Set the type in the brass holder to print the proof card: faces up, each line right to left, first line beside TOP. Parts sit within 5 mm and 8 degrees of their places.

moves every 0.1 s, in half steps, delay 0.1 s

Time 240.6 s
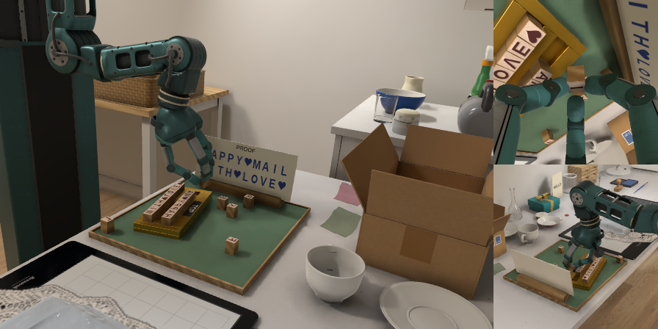C521 R481582451541591504588459522013t500484652i516509652m491505649e411528475

R499500502485404531500
R499500502496406535500
R500500504506408539500
R502500505513408538500
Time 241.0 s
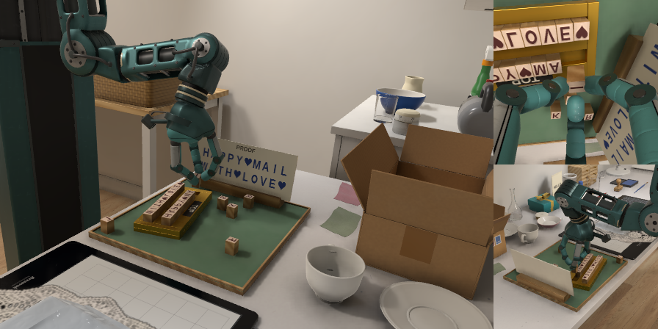C521 R480582452509598519559479578013t500484652i516509652m491505649e422527472

R501500507516408530500i490496495
R499500508516406509500
R495500511516404487500i490496496
R491498511516402476500i491496496
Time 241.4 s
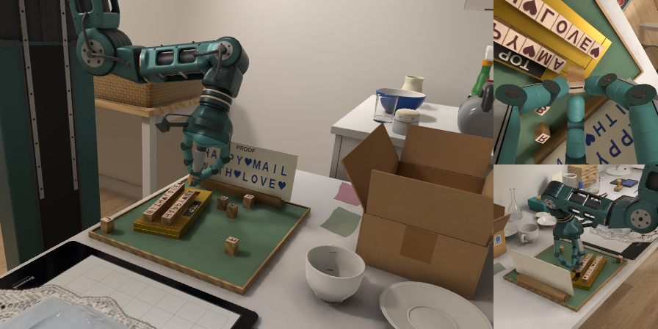C521 R479582454484595526498473596013t500484652i516509652m491505649e424527472

R494498510518406473500i490496496
R497500507514422477500i490496496
R500500506509442482500i490496496
R500500504506468490500i490496495
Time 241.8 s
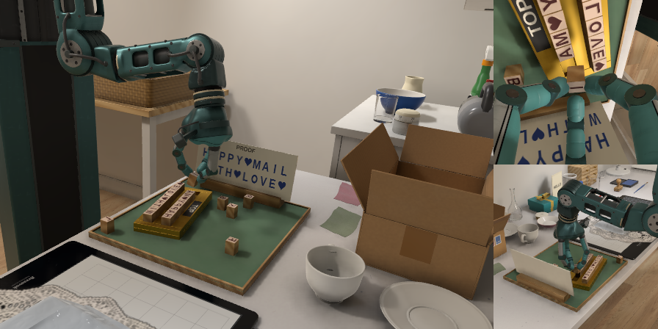C521 R479582456484595526441469575013t500484652i516509652m491505649e415528474

Ri490496495
R498500499i490496495
Ri490496496
Ri490496496
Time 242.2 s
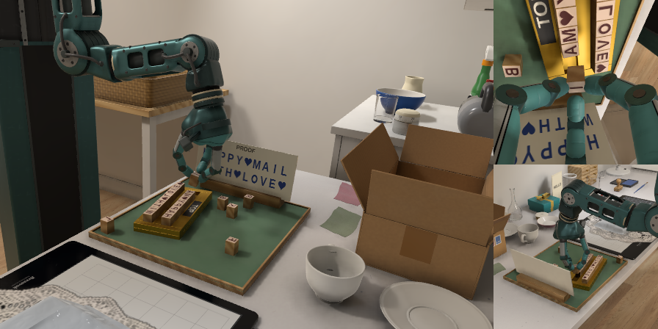C521 R479582456484595527437470572013t500484652i516509652m491505649e414528474

Ri490496496
R499508497i490496495
R498520495i490496495
R499526493500502500500i490496495
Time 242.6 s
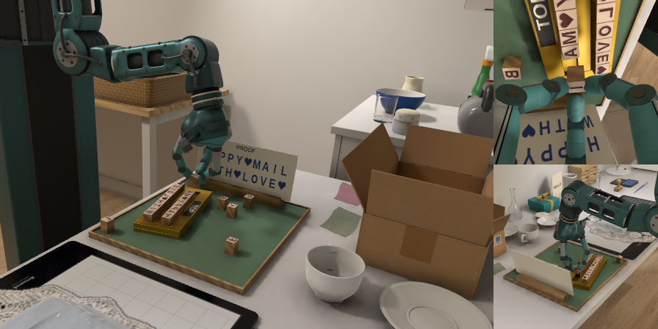C521 R478584455484595527437469572013t500484652i516509652m491505649e414528474

R498524495i490496496
R500516496i490496496
R503510497i490496496
R505504498i490496495
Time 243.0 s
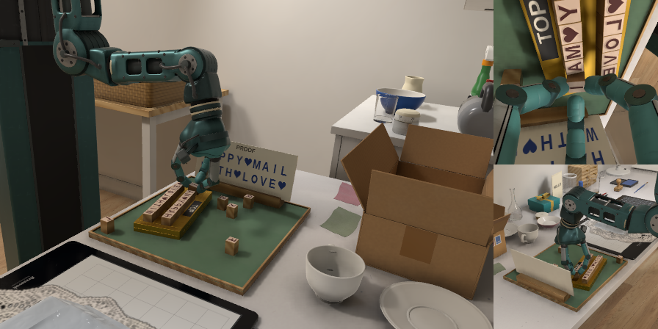C521 R478588454484595527438469572013t500484652i516509652m491505649e414528474

R504502500i490496495
R500502500497500490500i490496495
R493502501495500476500i490496496
R487502501493500469500i490496496
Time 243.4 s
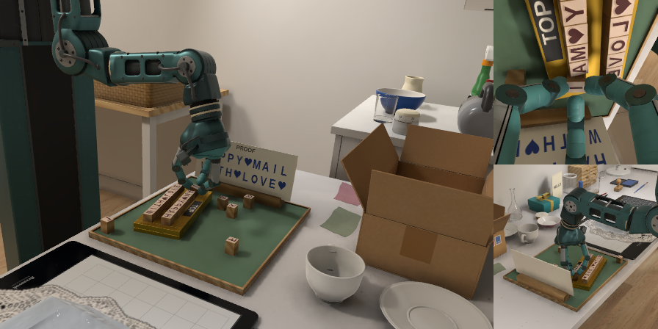C521 R478588454492596525436476573013t500484653i516509652m491505649e410528476

R487500501493500469500t500506497i491497496
R491500501494500478500t500505498i492498497m498501501
Ri492498497
Ri492497497m499501501
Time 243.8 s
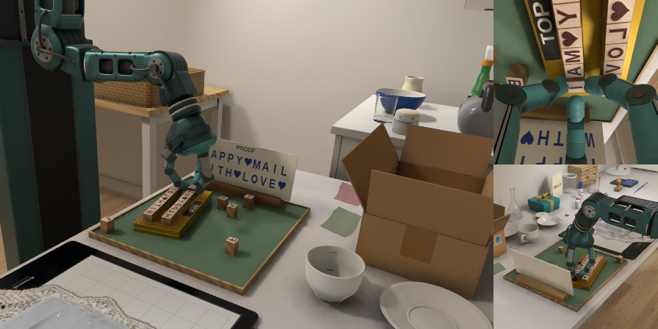C521 R477588454507597521433489573014t500483653i516509652m490506649e400527480

R500502500i492497497
Ri492497497
Rt500503499i496499498
Rt500501500i500500499
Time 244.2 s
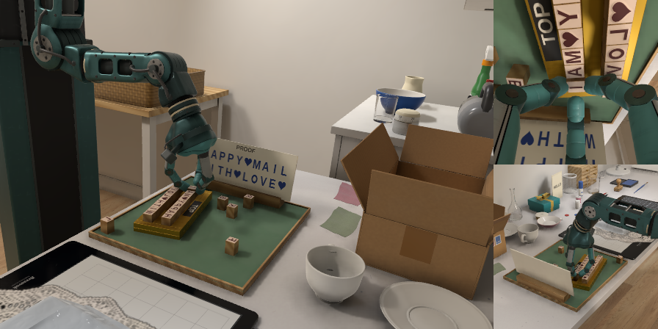C521 R477589454507597521433489573015t500483653i516509652m490506650e400527480

R500500500500502500500t500499500i501501500m499501500
Rt500498500i501501500m498501500
Rt500498499i502501500m497502500
R498500499502502501500m498501500
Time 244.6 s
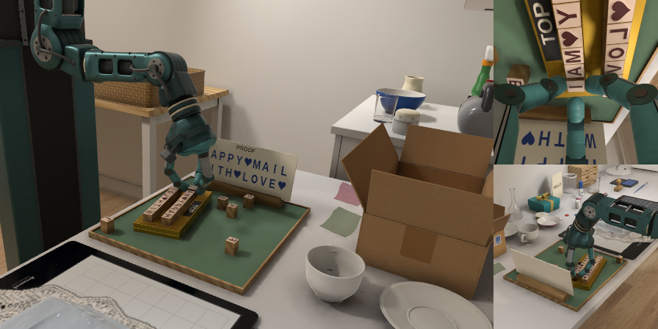C521 R477589454507597521434489574018t500481653i517510652m488507650e400527480

Rt500499500i502501500
Ri503502501
hold
hold
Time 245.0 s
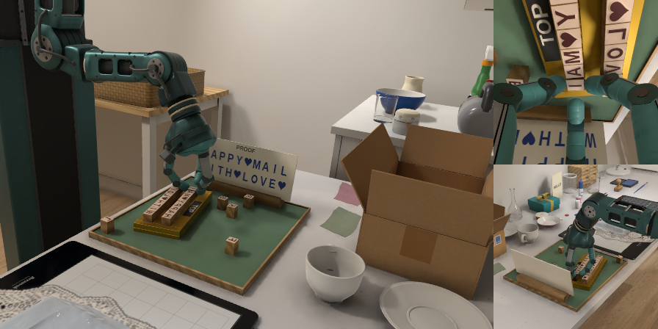C521 R477588454507597522434488575020t500479653i517510652m487507650e400527480

Ri504502501
R499498502
R500492500500498500500
R500484500t500499500i505503502m499500500
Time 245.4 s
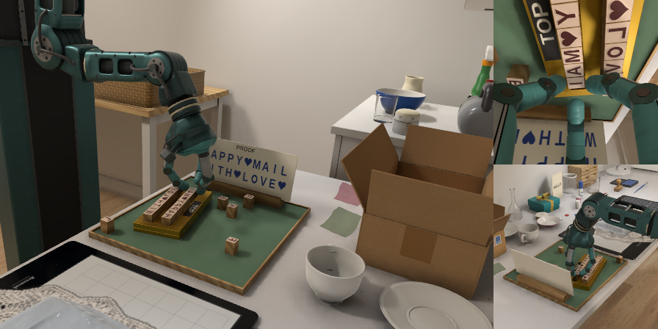C521 R477588454507597522434488574021t500479653i519511652m487507650e400527480

R500474500i503502501
R491474490499512502500t500498500i499499500m497502501
R474486470497534507500t500499500m496502502
R454498453495552513500m496502502
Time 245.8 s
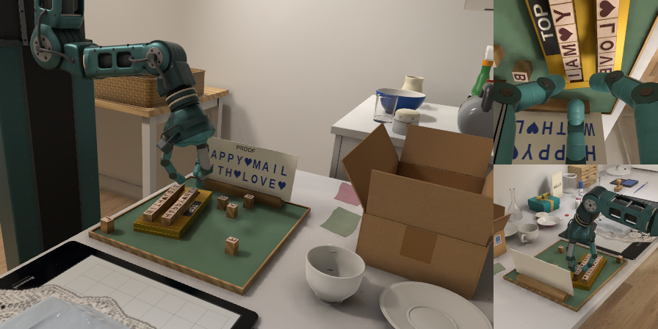C521 R474583451507598520443487581025t500478653i520512653m485509651e400527480

R444500442493564517500m497502502
R442500437491570516500
R442500435492572514500m498501501
R440500434492572514500
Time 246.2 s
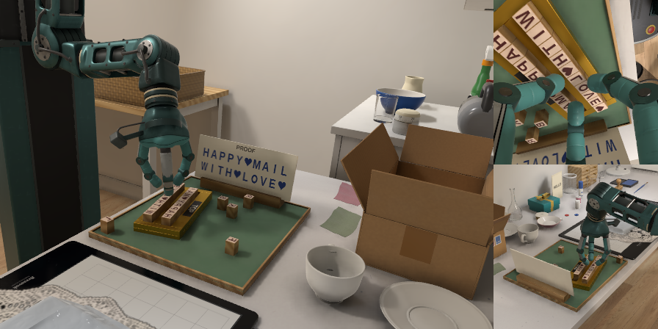C521 R462583438505599513490488599027t500478653i520511653m482510652e400527482

R440500436490572513500
R440500436489574511500
R440500434490574509500
R446506443490564509500
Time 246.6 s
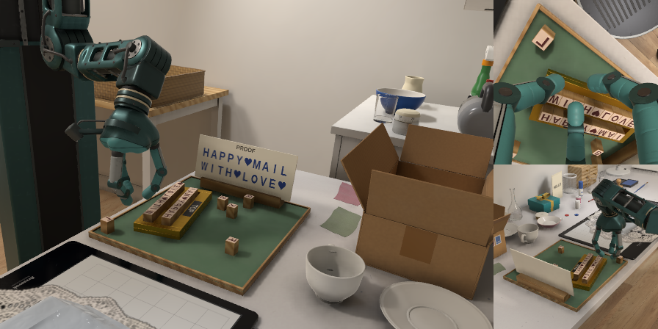C521 R449583425502600505543495590028t500478653i520511653m481511653e405527481

R458514455491550507500
R473514472494532504500
R490508487
R499502497
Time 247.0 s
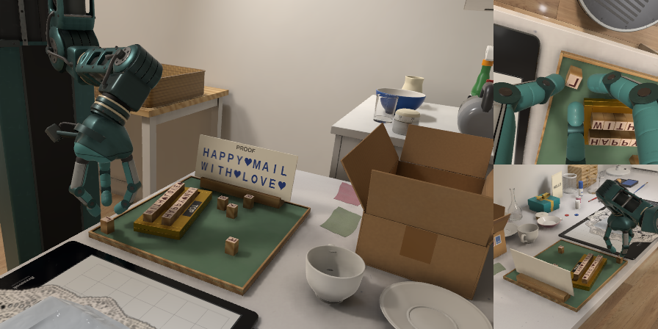C521 R442586418500600500565500576028t500478653i520511653m481511653e408527479

hold
hold
R496510494
R491522490
R492528493
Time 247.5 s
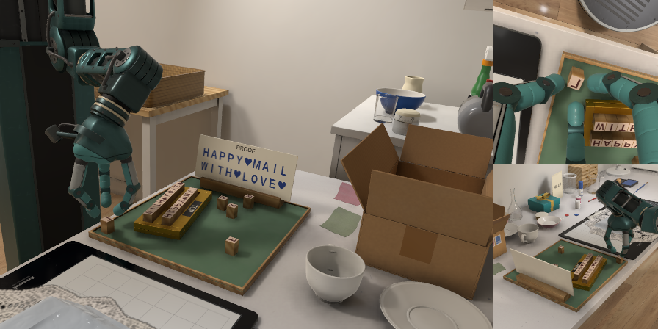C521 R442587417500600500564500577028t500478653i520511653m481511653e408527479

R497526497t500504500i497498500m503498500
R500518500t500506500i495497500m505497500
Rt500506500
R502502501t500504500i495497500m504498500
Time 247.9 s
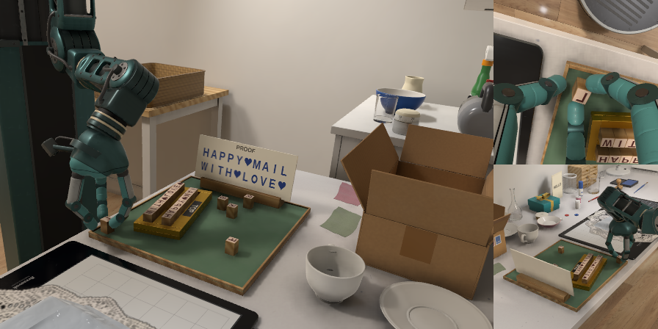C521 R441592416500600500564500576020t500482653i517510653m484509653e409528478

Rt500503498i496498498m504498498
R502492501t500505496i492495495m508495495
R501480503500502500500t500501500i496498499m504498499
R507462509499516502500i495497499
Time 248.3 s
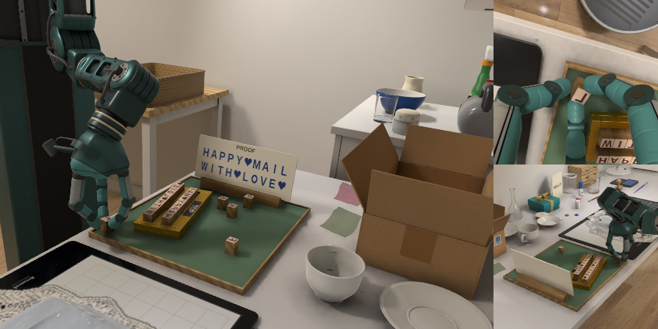C521 R442591417500600500564500576015t500488650i516509652m485509652e408528479

R516450519499534502500t500498502m504498499
R528462531494558493500i494497498m505497498
R535484540488574482500i494496498m506497498
R536496545483578467500i493496498m506496498
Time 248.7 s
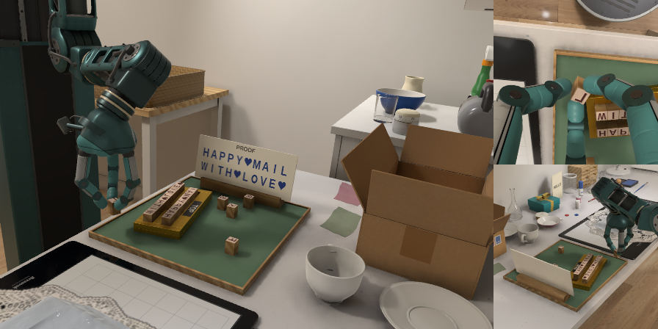C521 R446583422503600496585500552016t500486652i515509654m484509654e410528477

R531500545482578454500i493496497m507496497
R531500545488578450500i492495497
R535502547499578450500i492495496m508495496
R539502548509580456500i491495496
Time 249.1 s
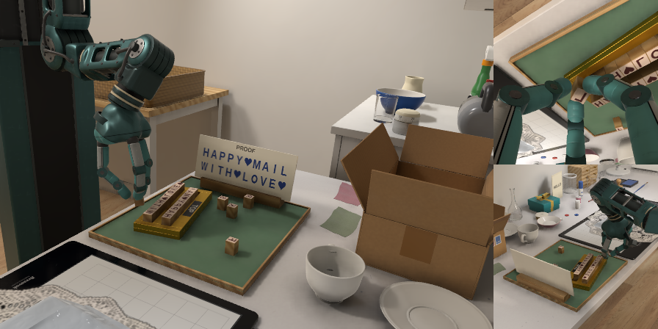C521 R454582431526594477596473499016t500486652i515509654m485509654e401527483

R541502547520582463500m509495496
R543500548528582468500i491495495
R545500549534582475500i490494495m510494495
R546500547537582485500i490494494
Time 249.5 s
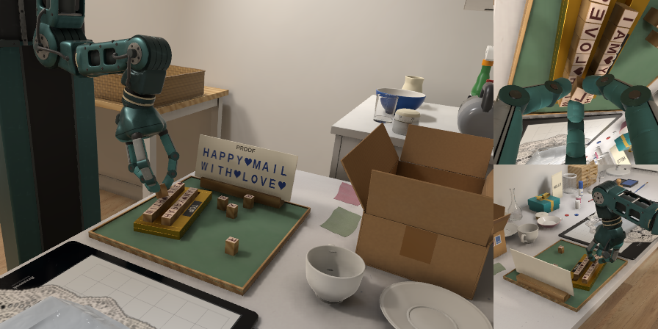C521 R463582441533590471568456442016t500486652i515509654m485509654e400527482

R546500545539582494500m511494494
R546498545540582508500i489494494
R545498542541580521500m512493494
R543500537539576537500i488493494
